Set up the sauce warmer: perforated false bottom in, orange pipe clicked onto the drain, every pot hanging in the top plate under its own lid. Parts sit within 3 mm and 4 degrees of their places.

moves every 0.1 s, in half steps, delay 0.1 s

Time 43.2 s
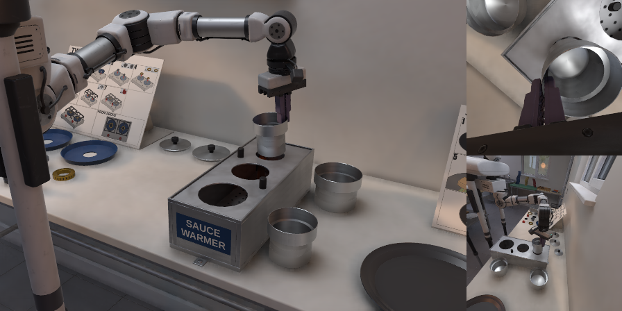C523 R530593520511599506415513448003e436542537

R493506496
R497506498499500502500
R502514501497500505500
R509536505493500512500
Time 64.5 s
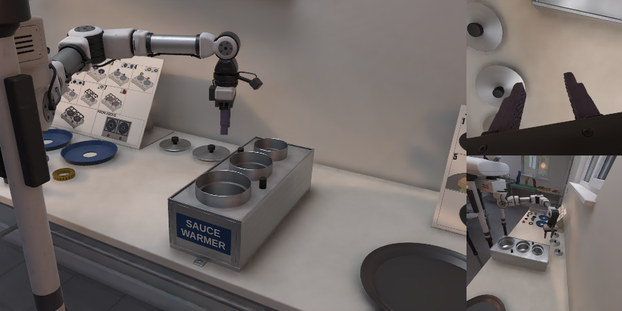C523 R492611551500600500488500401049e403554549

R463546599500538500500
R464544598500538500500
R466544591502536501500
R476542567503526499500
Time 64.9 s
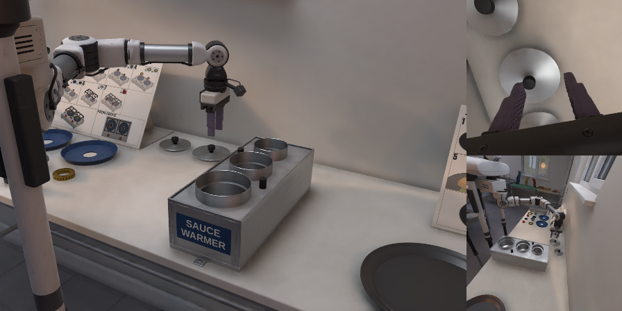C523 R485621572500600499462499408049e397560550

R485536540501516498500
R494522517500508500500
R499508506
hold
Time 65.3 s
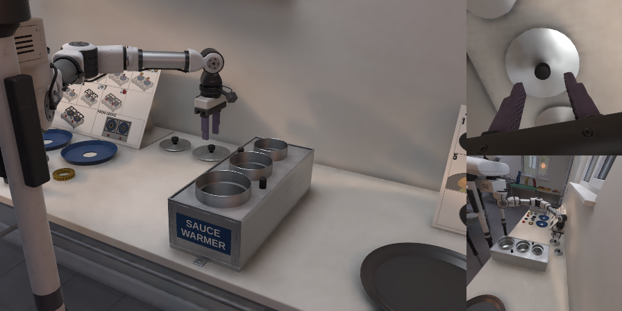C523 R482627579500600499452499412049e396564550

hold
R503516499
R504532500
R503544499
R503542499501500498484
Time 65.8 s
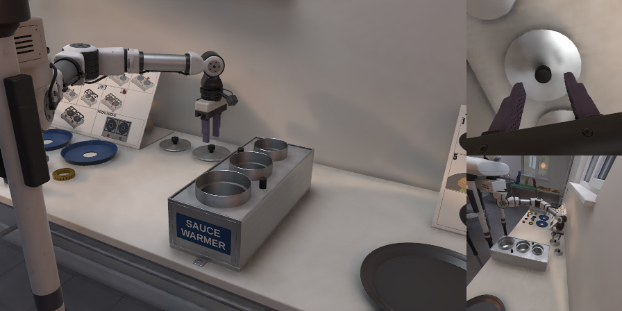C523 R482630579500600500452500412049e397565550

R501534498
R500526500
R499516502
hold
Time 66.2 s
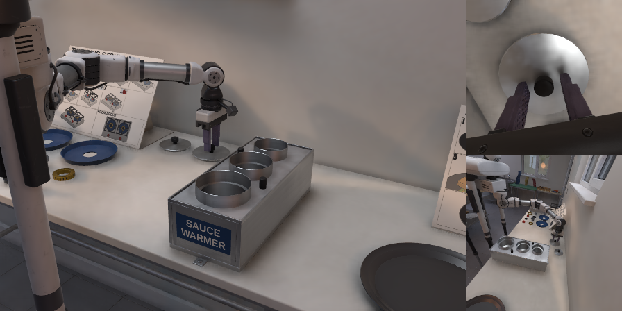C523 R482637579500600500452500412033e397569550

hold
R501498498500500500467
hold
R500500500
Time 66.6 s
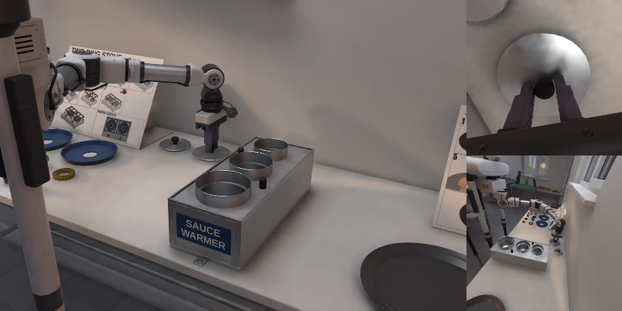C523 R482638579500600500452500412023e397569550

hold
hold
hold
R500474500
R501448498
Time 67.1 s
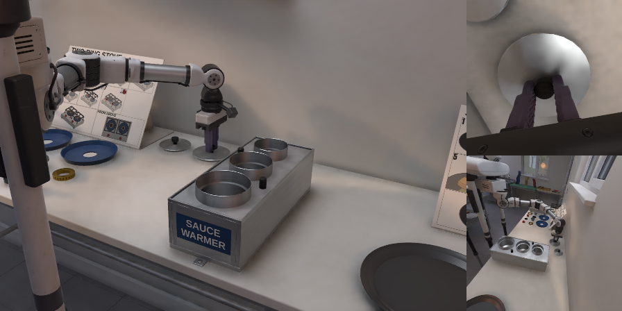C523 R482638579500600500452500412022e397569550

R501418491
R501406475e491458499
R503412448501500503500e494460499
R504430423
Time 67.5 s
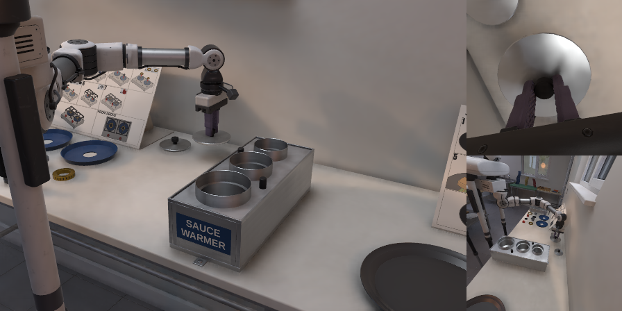C523 R483621576501600500452501412022e396562550

R506446405502500504500
R506452401502500504500
R508454397
R507454399500500504500
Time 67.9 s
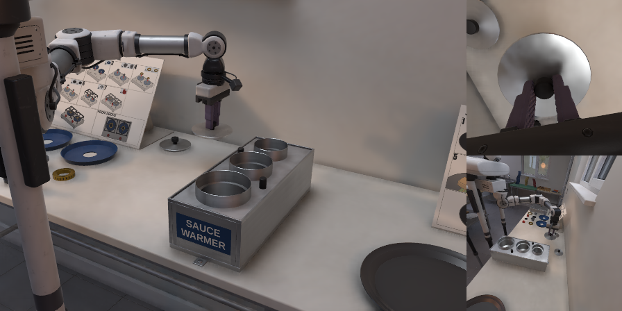C523 R484610557498600502452501412022e394555549

R507456396
R507456396501500503500
R507458396501500503500
R508462395502500504500
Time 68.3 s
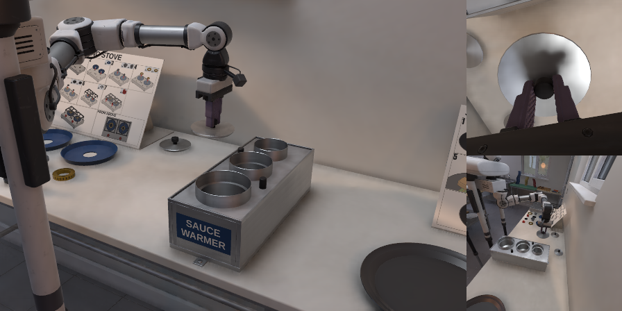C523 R485601536496600503452501412022e397548548

R509472393
R508484390500500504500
R508492390500500504500
R506496389
